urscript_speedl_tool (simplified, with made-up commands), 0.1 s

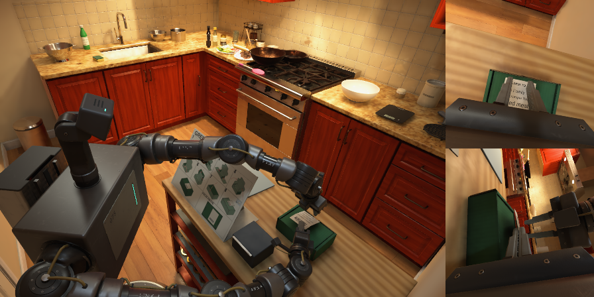R 318 827 666, 30 10 95, 3 -99 10, 0. L 372 811 730, 32 92 24, 61 0 -80, 30. Base. Camera 924, 2 58 81, 100 -3 0

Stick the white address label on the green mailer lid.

right: speedl(in_tool([0.000, -0.018, -0.001, 0.00, 0.00, 0.00]), a=5)
right: rq_move(255)
left: speedl(in_tool([-0.035, -0.001, 0.076, 0.00, 0.03, 0.00]), a=5)
left: rq_move(186)
set_base([0.000, 0.000, 0.00])
